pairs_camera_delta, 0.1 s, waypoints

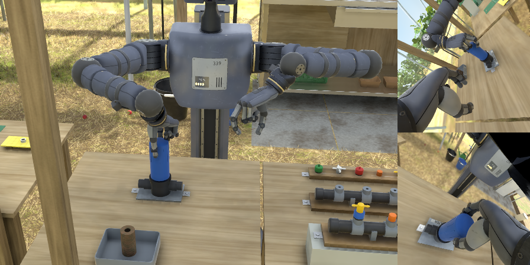R -117 43 1497, -1 87 49, 27 -47 84, 53, tips 15 11 125, 24 79 126, 6 78 126, -10 40 66, -21 39 59. L 143 -7 1447, -9 97 22, 97 4 22, 46, tips 15 -16 124, 24 -77 125, 6 -78 126, -10 -40 66, -21 -39 60. Base. Camera 930, 0 -87 -49

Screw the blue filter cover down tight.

R: position x=-1 y=+1 z=-2 rotation rx=+0.1 ry=+8.5 rz=+4.5 grip=-16 thumb thumb_x=+2 thumb_y=+24 thumb_z=-4 index index_x=-1 index_y=-8 index_z=-2 middle middle_x=+0 middle_y=-10 middle_z=-4 ring ring_x=+0 ring_y=+0 ring_z=-3 little little_x=+0 little_y=+0 little_z=-2 | L: position x=+0 y=+0 z=+0 grip=+1 thumb thumb_x=+0 thumb_y=+0 thumb_z=+0 index index_x=+0 index_y=+0 index_z=+0 middle middle_x=+0 middle_y=-1 middle_z=+0 ring ring_x=+0 ring_y=+0 ring_z=-1 little little_x=+0 little_y=+0 little_z=+0 | base forward=+0 left=+0 turn_left=+0.0
